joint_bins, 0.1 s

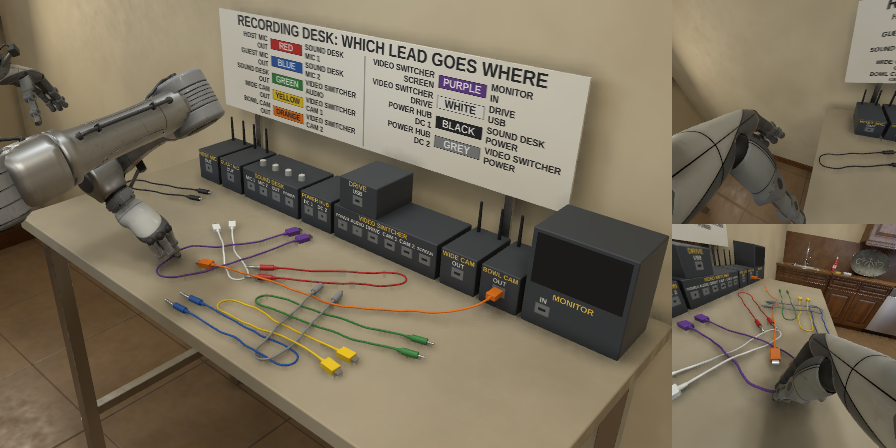R joints 98 18 -106 99 -97 98 24, 500 -48 879, 42 -5 -91, -11 -99 0, 0, tips 17 42 136, 19 54 135, 7 48 70, -11 46 62. L joints 64 117 -63 123 -101 47 -95, 501 438 1093, 27 -33 -91, -77 -64 0, 104, tips 9 10 133, 25 -112 135, 6 -113 135, -11 -113 131. Torso joints 700. Base. Camera -208 -1187 1609, 65 61 -45, 68 -73 0

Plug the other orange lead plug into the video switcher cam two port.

128 128 128 128 128 128 128 38 129 128 127 128 132 127 128 128 129 128 128 129 128 128 128 128 128 128 128 255 128 128 128 128 128 128 128 128 128 128 128 128 128 128 128 128
